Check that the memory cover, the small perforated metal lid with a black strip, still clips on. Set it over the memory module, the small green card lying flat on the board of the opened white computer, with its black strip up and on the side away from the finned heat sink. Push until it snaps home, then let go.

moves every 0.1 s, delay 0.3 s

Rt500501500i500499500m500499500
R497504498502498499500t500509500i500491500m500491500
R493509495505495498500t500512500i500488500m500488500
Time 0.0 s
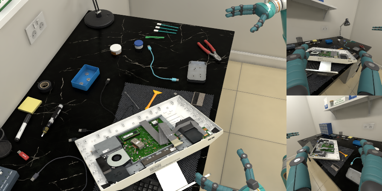C547 R586697528411507454455507589126t500425646i512574647m488574647e668761556 L544710374449507586586497551126t500575645i512426647m488426647e614768329

R487515492508492497500t500511499i500489499m500489499
R483521490511490496500t500508499i500490499m500490499
R481524488512488495500t500506500i500489500m500489500
R481524488513488495500t500506500i500488500m500488500
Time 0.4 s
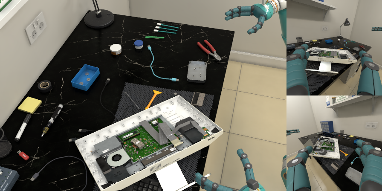C547 R584700526414511450450503587111t500435646i512563647m488563647e667761557 L544710374449507586586497551126t500575645i512426647m488426647e614768329

R481524488513488495500t500506500i500488500m500488500
R481524487513488495500t500507500i500488500m500488500
R480524487513488495500t500508500i500488500m500488500
R481524488513488495500t500509500i500488500m500488500e477488501
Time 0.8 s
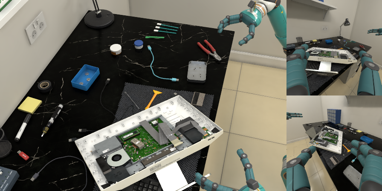C547 R576710521425527440436493576089t500444646i512549647m488549647e662757559 L544710374449508586586497551126t500575645i512426647m488426647e614768329

R481524488513488495500t500509500i500495500m500495500e475488499
R480524487513489495500t500509500i500495500m500495500
R480523487512489495500t500509500i500496500m500496500
R481524487512488495500t500501500i500499500m500499500
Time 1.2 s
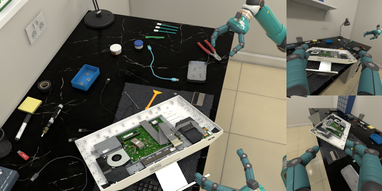C547 R568722516440545434422485561065t500454646i512535647m488535647e654751560 L544710374449508586586497551126t500575645i512426647m488426647e614769329

R481524487513488495500t500508499i500492499m500492499
R480524487513488495500t500504500i500499500m500499500
R480526486513488495500t500505500
R480528485513489495500t500506499i500497499m500497499
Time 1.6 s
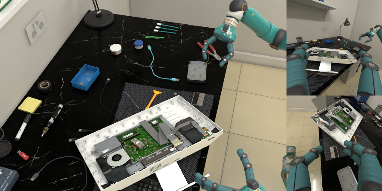C547 R560732511456561434411483543054t500461646i512532647m488532647e643746559 L544710374449508586586497551126t500575645i512426647m488426647e614769329

R482530486512490496500t500502500i500501500m500501500
R484532487510491496500
R488535489507494497500
R493535491504497499500e496513488
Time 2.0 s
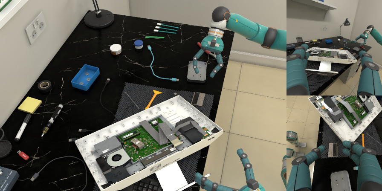C547 R551744505473576441404484523043t500469645i512529646m488529646e630740554 L544710374449508586586497551126t500575645i512426647m488426647e614769329

R497534493
R498531494
R498523496500500500500
hold
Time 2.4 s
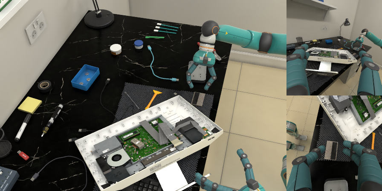C547 R547760500481582446402486513046t500468645i512531646m488531646e624742549 L544710374449507586586497551126t500575645i512426647m488426647e614768329

R500502500
hold
hold
R500499500
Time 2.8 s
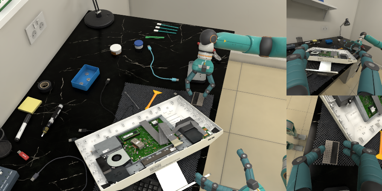C547 R546767499481582446402486513046t500468645i512531646m488531646e625746547 L544710374449508586586497551126t500575645i512426647m488426647e614768329

L500499500
R500499500e498502500 Le498501498
R500499500e497504501 Le496502496
Re497506501 Le495503495
Re496506502 Le494503495
Re496506502 Le494504495
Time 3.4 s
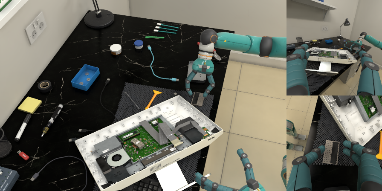C547 R546767499481582446402486513046t500468645i512531646m488531646e625747547 L544710374449508586586497551126t500575645i512426647m488426647e614769329

Re495507502 Le493504494
Re495508501 Le493504494
Re494509501 Le492504493
R500498500e493510502 Le491505493
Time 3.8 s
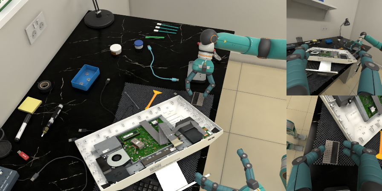C547 R546767499481582446402486513046t500468645i512531646m488531646e623750548 L544710374449508586586497551126t500575645i512426647m488426647e611770326

Re493511502 Le491505492
R500499500e493510502 Le491504492
Re493510502 Le491504493
Re492510502 Le491504493
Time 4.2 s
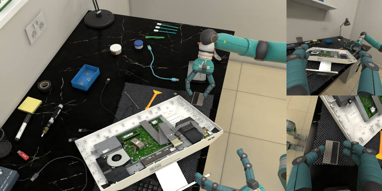C547 R546767499481582446402486513046t500468645i512531646m488531646e621753549 L544710374449508586586497551126t500575645i512426647m488426647e608772324

Re492511501 Le491504493
Re492511501 L501500499e491504493
Re491510502 Le491504494
Re491510502 Le491504494
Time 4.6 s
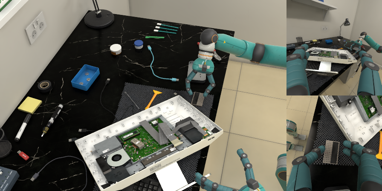C547 R546767499481582446402486513046t500468645i512531646m488531646e618758550 L544709374449508586586497551126t500575645i512426647m488426647e604774321

R500499500e491511501 Le491503494
Re490511501 Le491503494
Re490511501 Le490503495
Re490511501 Le490503495
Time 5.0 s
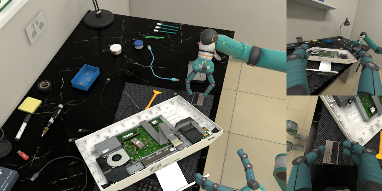C547 R546767499481582446402486513046t500468645i512531646m488531646e615763550 L544709374449508586586497551126t500575645i512426647m488426647e600775318

R500500500e489511501 L500500500e491503495
Re489512501 Le490503496
R500500500e488511500 L499501500e490503497
Re488511500 Le491503497
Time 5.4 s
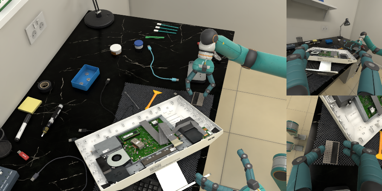C547 R546767499481582446402486513046t500468645i512531646m488531646e611767551 L544709374449508586586498551126t500575645i512426647m488426647e596776316

Re488511500 Le491503497
Re488511500 Le491502498
R500500500e490509499 L500500500e492502499
Re492507499 Le494502500
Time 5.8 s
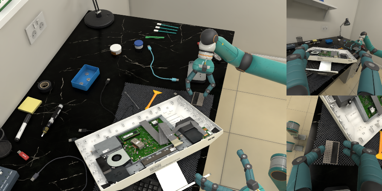C547 R546767499481582446402486513046t500468645i512531646m488531646e606772551 L544710374449508586586498551126t500575645i512426647m488426647e592777314

R500500500
hold
R499503500
hold
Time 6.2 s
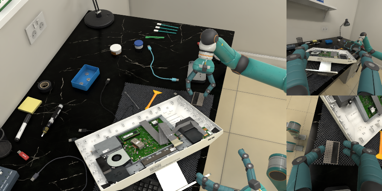C547 R547766499481582446402486513046t500468645i512531646m488531646e602775551 L546707374449507586586498551126t500575645i512426647m488426647e589776313

hold
R500502500
R501508503e506502507
R502514506500499500500e511502513
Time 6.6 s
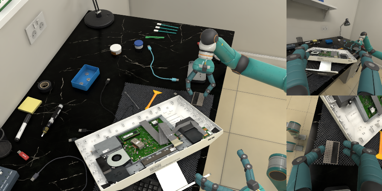C547 R547767499481582446402486513046t500468645i512531646m488531646e602775551 L544709374449507586586498551126t500575645i512426647m488426647e589778314

R502515505e512502513
R501512502e509502509
R501511500e508501507
R500510500e507501506
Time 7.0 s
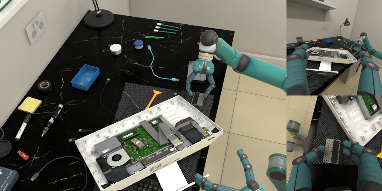C547 R547770500481582446402486513046t500468645i512531646m488531646e605776554 L544710374449507586586498551126t500575645i512426647m488426647e589778314

R500506500
hold
hold
Ri500492500m500492500
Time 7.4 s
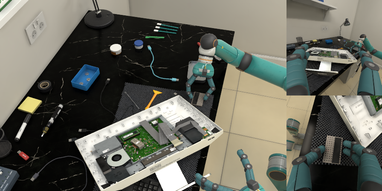C547 R547774501481582446402486512046t500468645i512531646m488531646e608776557 L544709374449507586586498551126t500575645i512426647m488426647e589778314

Ri500488500m500488500
Ri500488500m500488500
Rt500505499i500499499m500498499
Rt500507499i500502499
Rt500509499i500500499m500496499
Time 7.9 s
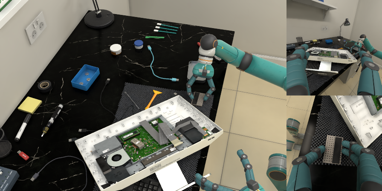C547 R548775501482582446402486513040t500468645i512525647m488526647e609776557 L544710374449507586586498551126t500575645i512426647m488426647e589778314

Rt500507499m500494499
Rt500505499
Rt500505499
hold
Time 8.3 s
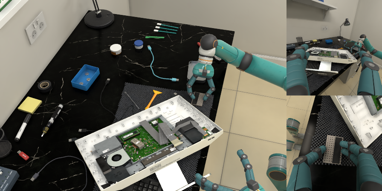C547 R548775501482582446402486512035t500472645i512521646m488526647e609776557 L544710374449507586586498551126t500575645i512426647m488426647e589778314

hold
R499497500i500499500
R499491500e500488503
R500484500t500505499i500497500m500495499e501480505
R501481500t500505499i500496500m500495499e501478505
R500487500t500506499i500496499m500495499e500486502
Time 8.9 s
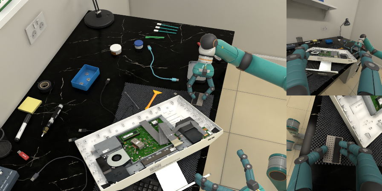C547 R547774501482582446402486512028t500475644i512520645m488522646e608776557 L544710374449507586586498551126t500575645i512426647m488426647e589778314

Rt500499502i500500501m500499501e501496501
Rt500500502i500500501m500499501
Rt500501501
Rt500501500
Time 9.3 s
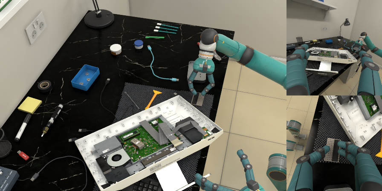C547 R547768501482582446402486512018t500481643i512516645m488516645e609768559 L544709374449507586586498551126t500575645i512426647m488426647e589778314

Rt500508497i500494498m500494498
Rt500504498i500498499m500498499
Rt500494500i500507500m500507500
Rt500484502i500516501m500516501
Rt500485502i500515501m500516501
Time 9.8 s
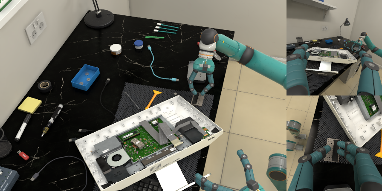C547 R547768501481582446402486512013t500484644i512514645m488514645e609768559 L544710374449507586586498551126t500575645i512426647m488426647e589778314

Ri500510501
hold
hold
hold
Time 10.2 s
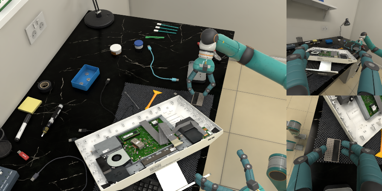C547 R547768501481582446402486512041t500470645i512528646m488528646e609768559 L544710374449507586586498551126t500575645i512426647m488426647e589778314

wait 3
R500506500
R500512500
R500514501500499500500
R500511501
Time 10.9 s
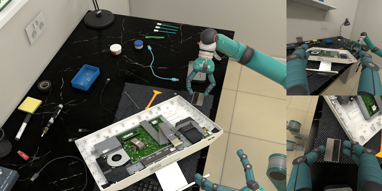C547 R547768501481582446402486512045t500468645i512531647m488531646e609768559 L544710374449507586586498551126t500575645i512426647m488426647e589778314

R500510500
R500509500
R500506500
hold
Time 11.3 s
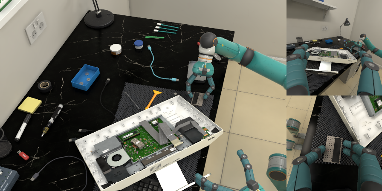C547 R547773501482582446402486512045t500468645i512531647m488531646e610771560 L544710374449507586586498551126t500575645i512426647m488426647e589778314

hold
R499501500i500496500m500497500
Ri500488500m500489500
Ri500488500m500489500
R500501500i500489500m500489500
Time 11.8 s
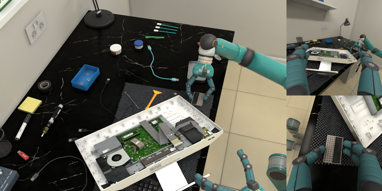C547 R547775501482582445402486512045t500469645i512531647m488531646e611772560 L544710374449507586586498551126t500575645i512426647m488426647e589778314

Rt500507499i500499499m500499499
hold
Rt500509499i500500499m500496499
Rt500507499m500494499
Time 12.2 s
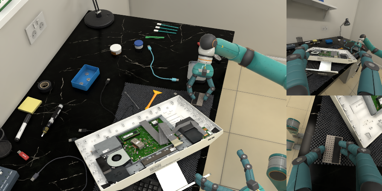C547 R547775501482582446402486512036t500468645i512518647m488524647e611772560 L544710374449507586586498551126t500575645i512426647m488426647e589778314

Rt500505499m500493499
Rt500506499m500494499
R499501500i500499500
R500498500t500507499i500498500m500493499
R500495500t500507498i500497499m500493498
R500492500t500506498i500496499m500493498
